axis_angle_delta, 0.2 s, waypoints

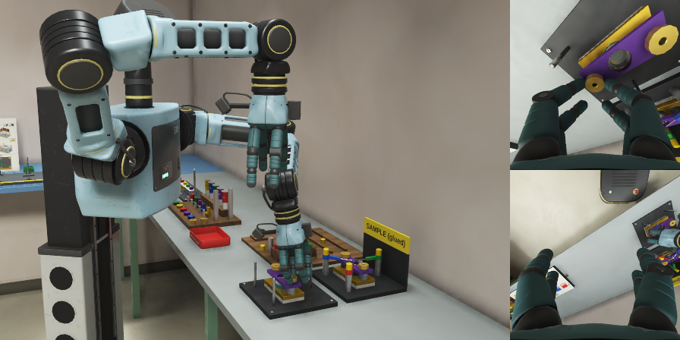R 389 -272 381, 0 0 -100, 0 100 0, 112, tips 19 -66 131, 19 66 131, -19 66 131, -19 -66 131. L 426 12 75, 20 -3 -98, 12 99 0, 22, tips 19 19 132, 19 -20 131, -19 -19 131, -19 18 131. Base. Camera 509 -1156 566, -16 97 -20, 99 16 1

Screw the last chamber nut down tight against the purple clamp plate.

right position: 0.0 0.0 0.0; rotation: -1.00 -0.05 -0.01 0.1
left position: -0.1 -0.1 0.0; rotation: -0.05 -0.13 -0.99 3.0; gripper: 0.6; thumb: 0.0 -0.8 -0.3; index: 0.0 1.0 -0.3; middle: 0.0 0.9 -0.3; ring: 0.0 -1.0 -0.3
base: 0.0 0.0 0.0
